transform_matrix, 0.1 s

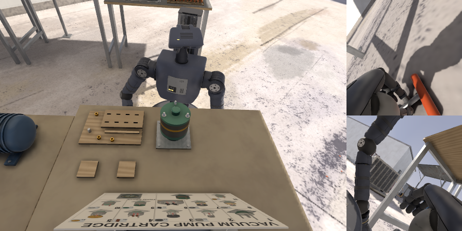R 299 -22 344, 3 76 -64, 2 64 76, 38, tips 15 20 125, 21 73 125, 4 73 125, -12 74 122, -27 76 109. L 347 300 16, 3 16 -99, -100 1 -3, 0, tips 14 -33 125, 17 -54 126, 6 -43 74, -10 -40 65, -21 -39 59. Base. Camera 1024 144 1490, -65 -11 -75, -23 97 6
right matrix: -0.999 0.020 0.029 0.299 0.035 0.644 0.764 -0.022 -0.003 0.765 -0.645 0.344; gripper: 0.038; thumb: 0.015 0.020 0.125; index: 0.021 0.073 0.125; middle: 0.004 0.073 0.125; ring: -0.012 0.074 0.122; little: -0.027 0.076 0.109
left matrix: -0.008 -0.999 0.034 0.347 -0.987 0.013 0.160 0.300 -0.160 -0.032 -0.987 0.016; gripper: 0.000; thumb: 0.014 -0.033 0.125; index: 0.017 -0.054 0.126; middle: 0.006 -0.043 0.074; ring: -0.010 -0.040 0.065; little: -0.021 -0.039 0.059
base: 0.000 0.000 0.000

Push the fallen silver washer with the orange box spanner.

right matrix: -0.999 0.020 0.028 0.300 0.035 0.645 0.763 -0.022 -0.003 0.764 -0.645 0.345; thumb: 0.015 0.021 0.125; index: 0.021 0.073 0.126; middle: 0.004 0.072 0.125; ring: -0.012 0.073 0.122; little: -0.027 0.075 0.109
left matrix: -0.008 -0.999 0.041 0.349 -0.987 0.014 0.162 0.302 -0.163 -0.039 -0.986 0.019; thumb: 0.018 -0.061 0.114; index: 0.022 -0.029 0.114; middle: 0.006 -0.043 0.071; ring: -0.010 -0.040 0.063; little: -0.020 -0.039 0.056
